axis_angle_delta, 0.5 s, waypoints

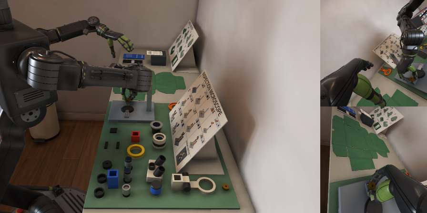R 528 -10 59, -1 1 -100, 100 5 -1, 18, tips 16 30 124, 24 63 125, 6 63 125, -9 40 60, -21 40 54. L 601 127 256, 13 -49 -86, -23 83 -50, 96, tips 15 12 123, 21 -106 124, 4 -106 125, -13 -107 122, -28 -104 102. Base. Camera -244 -915 778, 63 55 -54, 69 -73 6

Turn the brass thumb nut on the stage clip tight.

right position: 0.1 0.0 0.1; rotation: -0.01 0.00 -1.00 64.0; gripper: 0.3; thumb: 0.1 1.4 -0.4; index: -0.2 -0.7 -0.2; middle: 0.0 -0.7 -0.3; ring: -0.1 0.2 -0.3; little: 0.0 0.1 -0.2
left position: 0.0 0.0 0.0; rotation: 0.91 0.42 0.01 0.1
base: 0.0 0.0 0.0
